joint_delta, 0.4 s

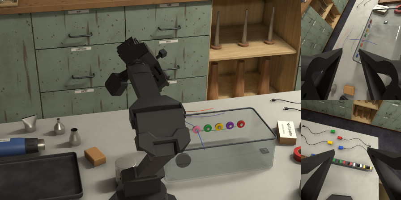R joints -6 -55 146 8 43 158, 296 -476 200, 72 2 -69, 16 -98 15, 66. L joints 5 -45 131 35 62 95, 288 349 263, 48 -54 -69, -88 -28 -39, 34. Camera -869 737 861, 84 -26 -48, -30 -95 0

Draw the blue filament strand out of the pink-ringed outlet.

L501616499585457249501
